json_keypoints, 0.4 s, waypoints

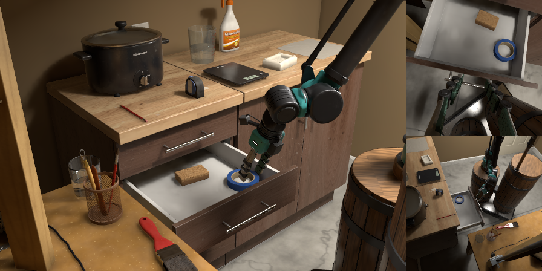R 121 485 783, 26 26 -93, 71 -71 0, 53. Camera -970 494 1441, 89 11 -45, 11 -99 -2
{"arm": {"points": [89.7, 454.1, 894.3, 95.0, 511.1, 782.7, 146.8, 459.4, 782.7]}}

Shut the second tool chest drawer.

{"arm": {"points": [59.6, 436.6, 811.0, 70.0, 498.5, 702.4, 121.7, 446.8, 702.5]}}
